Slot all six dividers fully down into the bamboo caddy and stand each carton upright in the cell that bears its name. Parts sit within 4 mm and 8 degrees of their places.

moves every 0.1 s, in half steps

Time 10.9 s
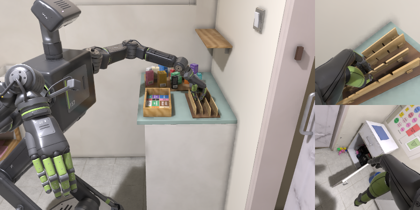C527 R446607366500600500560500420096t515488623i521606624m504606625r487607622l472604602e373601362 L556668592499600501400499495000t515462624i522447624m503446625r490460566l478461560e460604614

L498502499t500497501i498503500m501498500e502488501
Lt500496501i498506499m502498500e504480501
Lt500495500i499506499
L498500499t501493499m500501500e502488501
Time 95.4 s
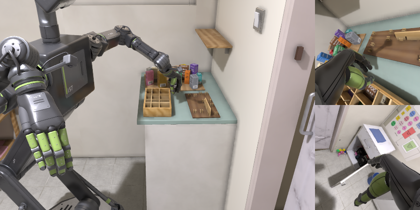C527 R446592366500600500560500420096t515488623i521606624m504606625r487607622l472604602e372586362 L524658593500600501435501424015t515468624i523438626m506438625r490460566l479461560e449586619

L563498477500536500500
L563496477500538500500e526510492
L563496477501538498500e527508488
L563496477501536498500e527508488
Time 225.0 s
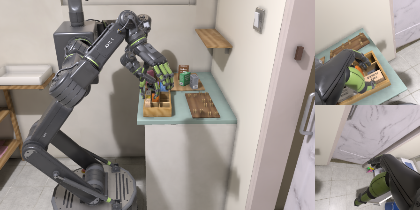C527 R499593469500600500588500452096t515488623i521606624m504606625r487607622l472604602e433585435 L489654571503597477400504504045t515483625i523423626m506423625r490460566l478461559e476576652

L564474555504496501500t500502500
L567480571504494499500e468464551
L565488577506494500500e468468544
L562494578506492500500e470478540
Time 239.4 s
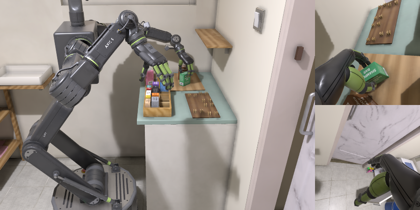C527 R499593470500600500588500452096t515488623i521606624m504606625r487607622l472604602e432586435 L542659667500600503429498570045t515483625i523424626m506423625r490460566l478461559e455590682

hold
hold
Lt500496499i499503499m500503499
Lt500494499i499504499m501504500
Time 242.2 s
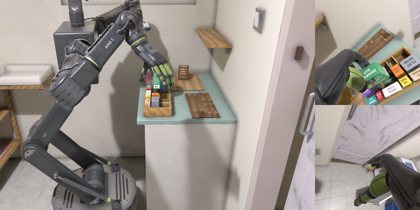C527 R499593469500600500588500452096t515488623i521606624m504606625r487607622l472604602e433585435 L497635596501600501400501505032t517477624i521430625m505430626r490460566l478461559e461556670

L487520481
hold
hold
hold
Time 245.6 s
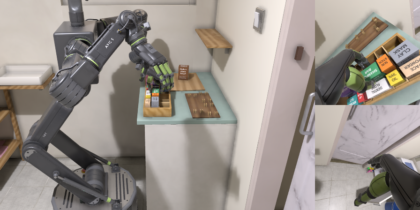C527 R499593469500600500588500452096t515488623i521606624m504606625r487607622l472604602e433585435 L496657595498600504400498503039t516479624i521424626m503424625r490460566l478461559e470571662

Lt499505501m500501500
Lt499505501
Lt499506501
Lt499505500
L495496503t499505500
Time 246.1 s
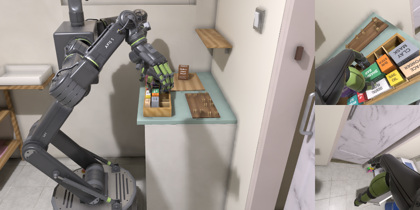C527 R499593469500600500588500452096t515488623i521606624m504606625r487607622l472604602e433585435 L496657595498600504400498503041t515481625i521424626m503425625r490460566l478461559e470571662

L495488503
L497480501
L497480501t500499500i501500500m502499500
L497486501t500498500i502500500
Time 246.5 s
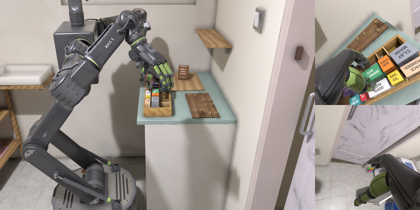C527 R499593469500600500588500452096t515488623i521606624m504606625r487607622l472604602e433585435 L496655595498600504400498503046t515485625i521424626m503425625r490460566l478461559e470570663

Lm502499501
Lm502499500
Lt500499500
L501496504t500505500i501494500m501494500
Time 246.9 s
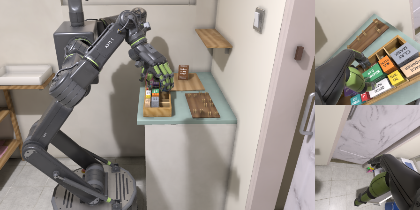C527 R499593469500600500588500452096t515488623i521606624m504606625r487607622l472604602e433585435 L496654595498600504400498503045t515484625i523424626m506423625r490460566l478461559e469569663

L509482511t500517500i501482500m500482500
L520466523m500484500
L535464554500502500500i500490499e460468544
L544472582498504499500e441472562
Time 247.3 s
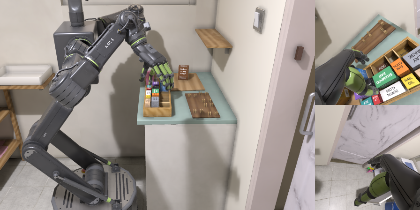C527 R499593469500600500588500452096t515488623i521606624m504606625r487607622l472604602e433585435 L502648603499600504400498504078t515500625i524406626m506407625r490460566l478461559e465565668

L547482600498504499500e432486572
L545492606499504497500e432518570
L545498606501504498500e433526566
L543500605500504500500e440532552
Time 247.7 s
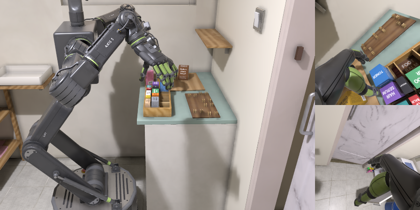C527 R499593470500600500588500452096t515488623i521606624m504606625r487607622l472604602e433585435 L512647625499600503400499507079t515501625i524406625m506406625r490460566l478461559e450566683

L543500605500504500500
L541500604499504497500e453522533
L541500604499504497500e462522525
L542502607501504498500e473516516
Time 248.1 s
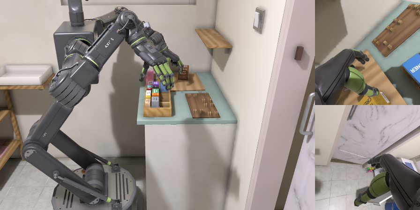C527 R499593470500600500588500452096t515488623i521606624m504606625r487607622l472604602e433586435 L522647648499600502400499510079t515501625i524406625m506406625r490460566l478461559e440571691

L543500603501506498500
L543498605
L542500603500504500500
L543502605501506498500
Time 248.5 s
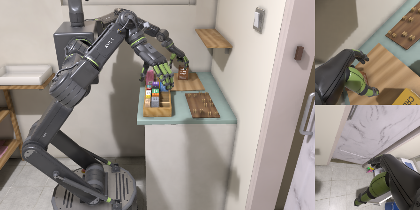C527 R499593470500600500588500452096t515488623i521606624m504606625r487607622l472604602e433586435 L532648670499600502401499513079t515501625i524406625m506406625r490460566l478461559e438573692

L543502603499506497500
L543504599499504497500
L535506579501504498500
L526508555
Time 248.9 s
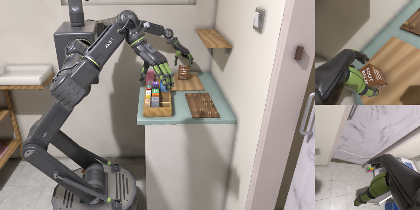C527 R499593470500600500588500452096t515488623i521606624m504606625r487607622l472604602e433586435 L541649689500600502401500516079t515501625i524406625m506406625r490460566l478461559e443581690

L514504528
hold
hold
L497498501
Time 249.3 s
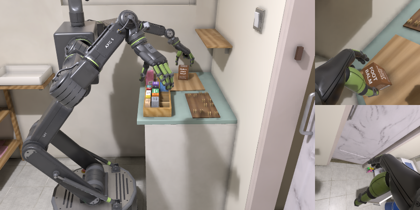C527 R499593470500600500588500452096t515488623i521606624m504606625r487607622l472604602e433586435 L542650691500600502401500516079t515501625i524406625m506406625r490460566l478461559e445583689

hold
hold
L499510502499502502500
L499522504497504501500
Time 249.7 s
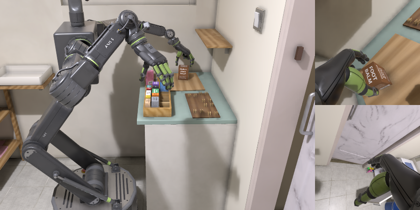C527 R499593470500600500588500452096t515488623i521606624m504606625r487607622l472604602e433586435 L542652691499600502401499517079t515501625i524406625m506406625r490460566l478461559e446583689

L497526503
L497524501500500500500e506508496
L498514499e508502496
Le501500498
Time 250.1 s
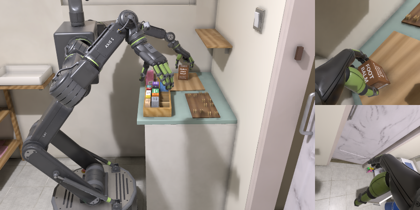C527 R499593470500600500588500452096t515488623i521606624m504606625r487607622l472604602e433586435 L542656692499600501402499518079t515501625i524406625m506406625r490460566l478461559e447586688

L497498501
hold
Lt501494500i497507500m498507500
Lt502490500i497510500m498509500
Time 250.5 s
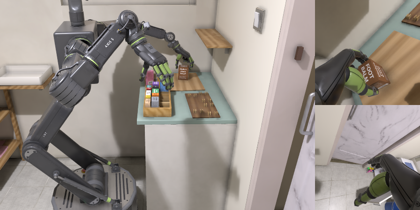C527 R499593470500600500588500452096t515488623i521606624m504606625r487607622l472604602e432586435 L542656692499600501402499517072t515497625i522410625m505410625r490460566l478461559e447586688

Li498508500
hold
Lt501496499i499504500m499504500
Lt501494499i499506500m499506500
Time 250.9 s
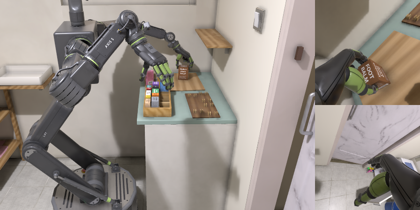C527 R499593470500600500588500452096t515488623i521606624m504606625r487607622l472604602e432586435 L542656692499600501402499518064t517493624i521414625m504415625r490460566l478461559e447586688

L498498499t501492499i499508500m499507500
Lt500489499i500508500m500507499
Lt500486500i501508500
Lt500484500
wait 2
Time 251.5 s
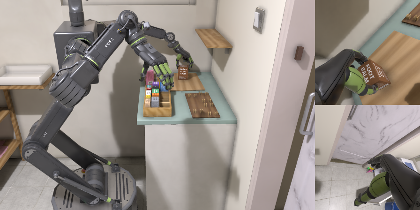C527 R499593470500600500588500452096t515488623i521606624m504606625r487607622l472604602e432585435 L542656692499600501402499517062t517493624i521416626m503416625r490460566l478461559e447586688

L492476493500506500500
L484454484500514500500
L475436462500524500500
L467432440500534500500
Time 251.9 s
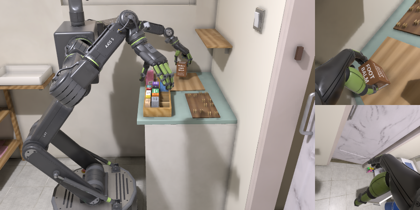C527 R499593470500600500588500452096t515488623i521606624m504606625r487607622l472604602e432586435 L539649688499600502404499527062t517493624i521416626m504416625r490460566l478461559e443582690

L465438421500538500500e475472513
L465452408500540500500e485476508
L466464400498540499500e492482504
L467468396497540501500
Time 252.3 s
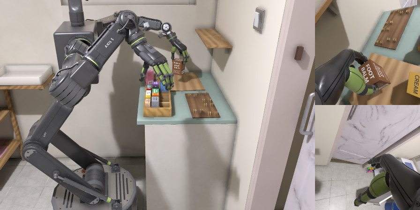C527 R499593470500600500588500452096t515488623i521606624m504606625r487607622l472604602e432586435 L531638666500600502418499557062t517493624i521416626m504416625r490460566l478461559e439577693

L468470394499538502500
L467470392500540500500
L466472394500540500500e518488489
L468472394497538501500e524484485
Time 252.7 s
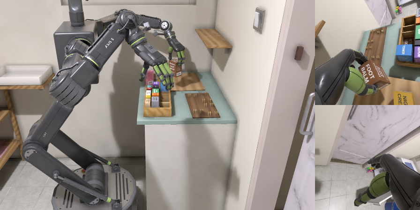C527 R499593470500600500588500452096t515488623i521606624m504606625r487607622l472604602e433586435 L524632643500600502438499578062t517493624i521416626m504416625r490460566l478461559e441575691

L468472394497538501500
L468472394500540500500
L467474396500540500500
L467474396499538502500e542484468
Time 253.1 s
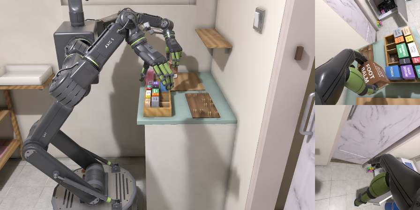C527 R499593470500600500588500452096t515488623i521606624m504606625r487607622l472604602e433586435 L518627621500600502463498593062t517493624i521416626m504416625r490460566l478461559e448573687

L466480400499538502500
L469490405500540500500
L467514415498540499500
L469534428498536499500
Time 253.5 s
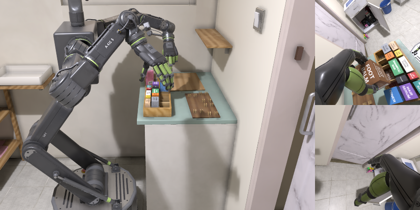C527 R499593469500600500588500452096t515488623i521606624m504606625r487607622l472604602e433586435 L511628600500600502492498600062t517493624i521416626m504416625r490460566l478461559e458572679

L475544454500528500500e530518472
L483542475500520500500
L490526492
L496508499498502499500
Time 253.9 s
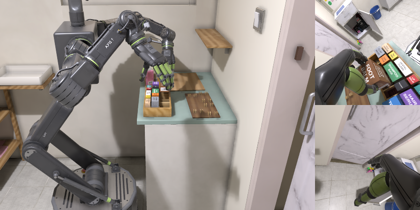C527 R499593469500600500588500452096t515488623i521606624m504606625r487607622l472604602e433585435 L508635595500600502504498600062t517493624i521416626m504416625r490460566l478461559e462576674

hold
hold
L499514502
L499532502499500502500
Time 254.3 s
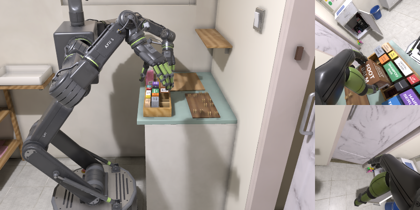C527 R499593469500600500588500452096t515488623i521606624m504606625r487607622l472604602e432585435 L508638595500600502504498600062t517493624i521416626m504416625r490460566l478461559e462577674

L499540502
L502536501
L500520500500498500500
L497506501
